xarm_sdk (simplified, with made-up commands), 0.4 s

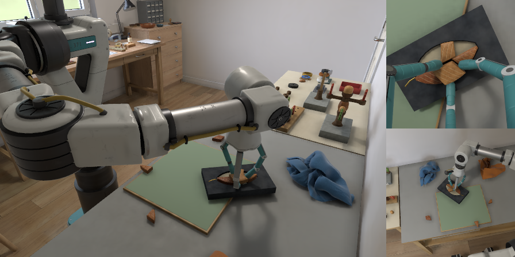R 576 72 48, -6 22 -97, 95 -28 -12, 32, tips 0 -22 200, 18 11 199, -21 12 200. Camera 754 -455 515, -46 73 -50, 85 53 0
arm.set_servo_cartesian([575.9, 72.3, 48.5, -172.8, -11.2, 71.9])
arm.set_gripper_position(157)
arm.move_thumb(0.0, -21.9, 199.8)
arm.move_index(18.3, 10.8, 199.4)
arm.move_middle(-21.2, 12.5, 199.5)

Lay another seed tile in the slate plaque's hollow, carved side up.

arm.set_servo_cartesian([576.1, 72.6, 48.6, -172.8, -11.2, 72.0])
arm.set_gripper_position(169)
arm.move_thumb(0.0, -23.6, 200.0)
arm.move_index(19.8, 11.9, 199.4)
arm.move_middle(-22.5, 13.6, 199.7)
